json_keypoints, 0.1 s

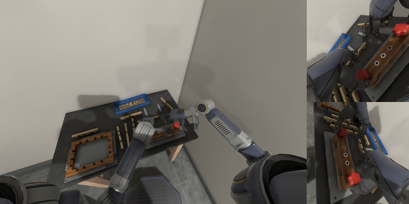R 437 -161 94, 0 0 -100, 42 91 0, 62, tips 9 4 124, 23 81 125, 7 81 125, -10 40 66, -22 39 59. L 403 -7 95, 0 0 -100, -100 9 0, 60, tips 25 -7 125, 23 -81 125, 7 -81 125, -10 -40 66, -22 -39 59. Base. Camera 111 -8 673, 67 -4 -74, -7 -100 0
{"right": {"points": [436.9, -161.2, 214.4, 420.1, -198.5, 94.5, 454.2, -124.3, 94.4], "thumb": [9.2, 4.3, 123.7], "index": [23.3, 80.9, 125.3], "middle": [6.8, 81.1, 125.2], "ring": [-9.7, 40.4, 66.2], "little": [-21.7, 39.5, 59.4]}, "left": {"points": [403.0, -7.4, 215.1, 363.4, -3.8, 95.1, 442.7, -10.6, 95.1], "thumb": [25.0, -6.6, 124.5], "index": [23.5, -81.2, 125.1], "middle": [6.5, -81.4, 125.2], "ring": [-9.8, -39.8, 66.0], "little": [-21.6, -39.0, 59.2]}, "base": [0.0, 0.0, 0.000]}

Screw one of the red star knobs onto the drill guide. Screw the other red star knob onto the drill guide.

{"right": {"points": [430.9, -147.8, 213.9, 414.2, -183.8, 93.9, 447.4, -111.9, 93.9], "thumb": [18.2, 7.3, 123.7], "index": [23.3, 81.0, 125.3], "ring": [-9.8, 39.8, 66.0], "little": [-21.6, 39.5, 59.4]}, "left": {"points": [412.6, 4.9, 214.7, 372.4, 8.8, 94.7, 452.9, 1.9, 94.7], "thumb": [17.0, -5.6, 124.5], "middle": [6.6, -81.5, 125.2], "ring": [-9.8, -39.7, 65.9], "little": [-21.3, -38.9, 58.6]}, "base": [0.1, 0.0, 0.000]}
